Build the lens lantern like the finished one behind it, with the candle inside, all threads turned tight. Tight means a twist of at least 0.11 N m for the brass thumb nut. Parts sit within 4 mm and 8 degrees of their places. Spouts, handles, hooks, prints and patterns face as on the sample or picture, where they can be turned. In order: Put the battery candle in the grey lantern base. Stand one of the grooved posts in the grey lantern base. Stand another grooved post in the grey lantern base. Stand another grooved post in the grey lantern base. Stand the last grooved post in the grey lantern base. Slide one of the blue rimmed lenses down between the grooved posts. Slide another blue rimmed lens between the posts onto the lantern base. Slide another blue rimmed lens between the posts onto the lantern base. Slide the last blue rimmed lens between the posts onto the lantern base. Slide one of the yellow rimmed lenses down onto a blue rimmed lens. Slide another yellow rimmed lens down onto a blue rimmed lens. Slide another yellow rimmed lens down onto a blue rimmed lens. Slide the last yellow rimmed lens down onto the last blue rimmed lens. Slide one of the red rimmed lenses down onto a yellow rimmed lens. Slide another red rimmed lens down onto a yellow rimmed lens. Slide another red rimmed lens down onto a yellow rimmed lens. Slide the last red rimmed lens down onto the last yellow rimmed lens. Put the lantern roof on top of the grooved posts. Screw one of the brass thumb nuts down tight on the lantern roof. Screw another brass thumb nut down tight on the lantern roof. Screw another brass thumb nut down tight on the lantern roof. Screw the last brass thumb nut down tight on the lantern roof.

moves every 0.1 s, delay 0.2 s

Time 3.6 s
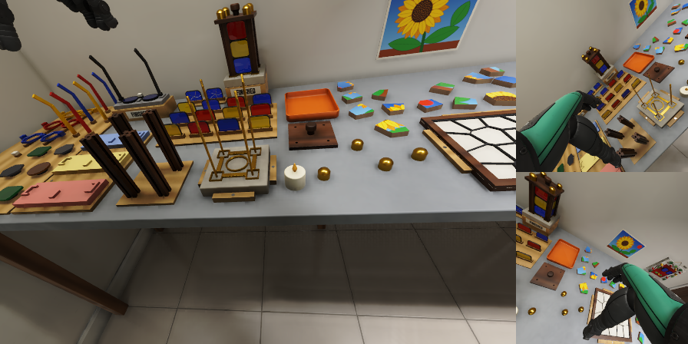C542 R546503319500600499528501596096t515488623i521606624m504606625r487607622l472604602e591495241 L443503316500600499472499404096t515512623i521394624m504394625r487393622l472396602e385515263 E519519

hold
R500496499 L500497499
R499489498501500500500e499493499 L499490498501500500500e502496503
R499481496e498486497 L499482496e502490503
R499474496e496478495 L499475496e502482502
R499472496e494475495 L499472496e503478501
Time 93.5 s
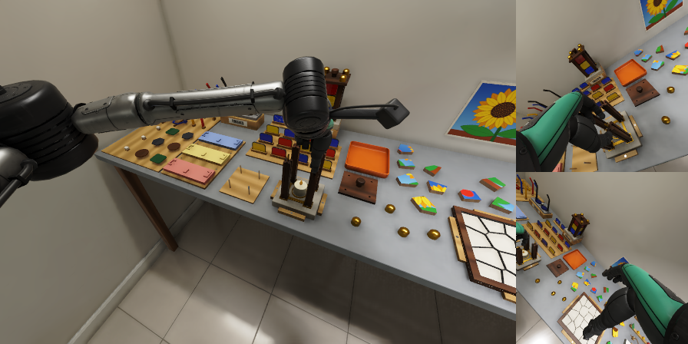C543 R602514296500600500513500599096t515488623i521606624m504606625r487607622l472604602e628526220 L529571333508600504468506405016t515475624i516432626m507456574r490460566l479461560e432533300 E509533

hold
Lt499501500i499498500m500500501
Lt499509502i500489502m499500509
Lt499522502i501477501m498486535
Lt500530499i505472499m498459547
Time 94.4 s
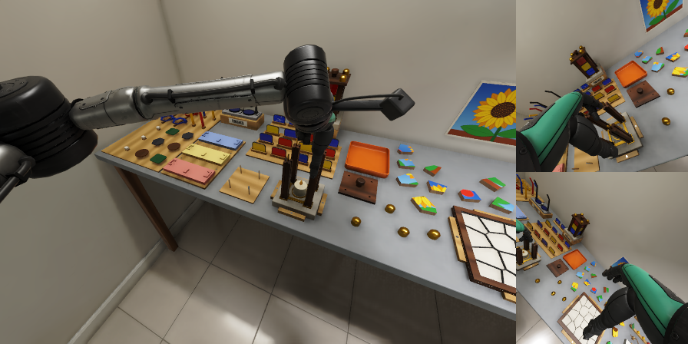C543 R602514296500600500513500599096t515488623i521606624m504606625r487607622l472604602e628526220 L529571333508600504468506405088t515508624i521399626m505412626r490460566l479461560e432533300 E509533

hold
hold
Lm500499500
hold
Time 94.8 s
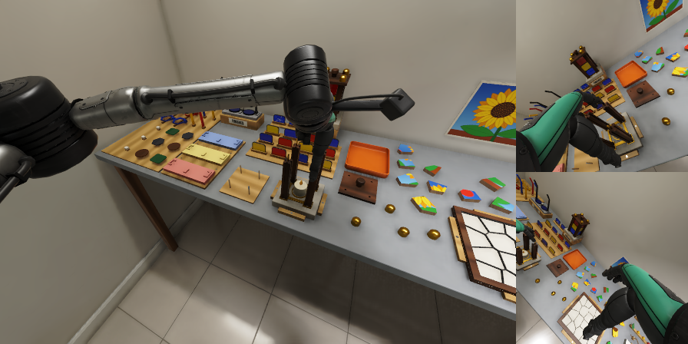C543 R602514296500600500513500599096t515488623i521606624m504606625r487607622l472604602e628526220 L529571333508600504468506405096t516512623i524395624m506394625r490460566l479461560e432533300 E509533

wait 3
L496494502500499501500t499493501i500507501m500503500
L491490506t499487501i500512501m500509500
L480492515500499501500t500485501i500515501m500512500
L469500523499499502500t500487500i500512500m500512500e477500495
L459505530498499502500t500487500i500512500m500512500e470500492
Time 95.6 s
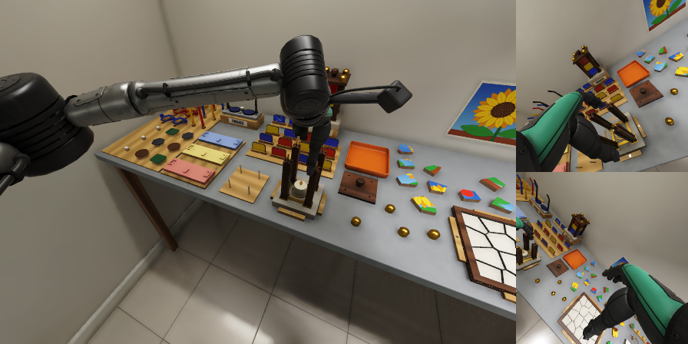C543 R602514296500600500513500599096t515488623i521606624m504606625r487607622l472604602e628526220 L524568337506600504469505405076t515498624i524409625m506404625r490460566l479461560e429532299 E509533

L453506534498499503500t500486500i500512500m500512500e470503491
L451505535499498503500t500486500i500512500m500512500e469504489
L452506534499498503500t500489500i500512500m500512500
L456507531499498503500t500491500i500505500m500512500
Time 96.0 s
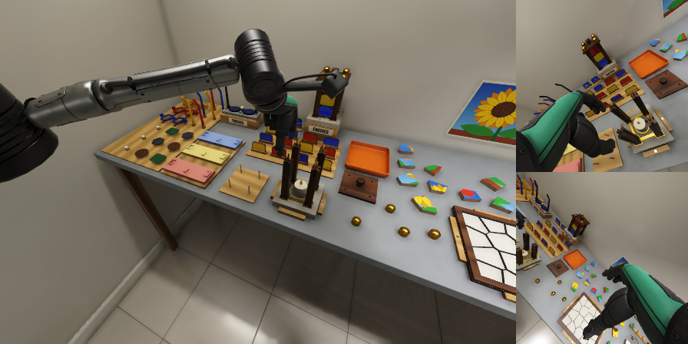C543 R602514296500600500513500599096t515488623i521606624m504606625r487607622l472604602e628526220 L507570348503600501470502405049t515483624i524422626m506417625r490460566l479461560e418533295 E509533

L463510527t500498500i500505500m500511500
L475515517t500498500i500504500m500505500
L487517509500499501500i500502500m500500499
L496513502t501492498i500504499m500502499r500500499l500500499
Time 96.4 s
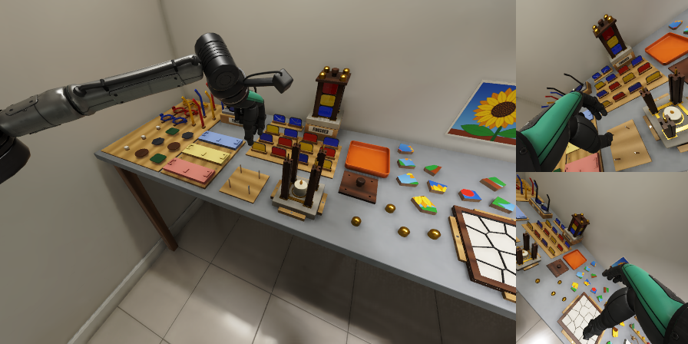C543 R602514296500600500513500599096t515488623i521606624m504606625r487607622l472604602e628526220 L492574359501600500472500404031t515477624i524431626m506431625r490460566l479461560e411536292 E509533

Lt500499500i500501500m500501500r500500501l501500500
Lt500494499i500504500m500504500r500500499l500500499
Lt500502501i500499501m500501501r500500501l500500501
Li500499500
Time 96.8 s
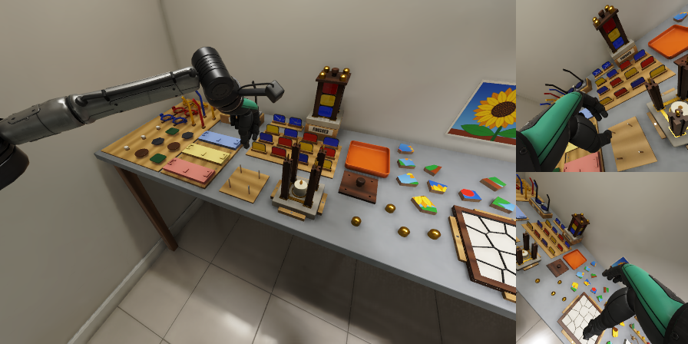C543 R602514296500600500513500599096t515488623i521606624m504606625r487607622l472604602e628526220 L491578359500600500473500404023t515471624i524434625m506433625r490460565l479461559e410537292 E509533

B502499499
Ll501500500 B508496494
B516491488
B525487482
